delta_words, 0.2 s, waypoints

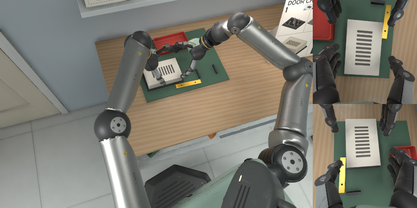R 160 876 553, -57 82 -10, -31 -11 94, 111, tips 0 -65 145, 23 63 146, 0 63 146, -23 63 147. L 68 880 517, 41 90 13, 32 -1 -95, 114, tips 0 66 145, 23 -65 146, 0 -65 146, -23 -65 146. Base. Camera 967, 6 93 37, 100 -7 0

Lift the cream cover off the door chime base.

R left 3 down 4 near 1 open 1t500500499i500501501m500501501r500500500 L left 2 down 3 away 1t500500500i500501500m500501500r500501500 B500500500
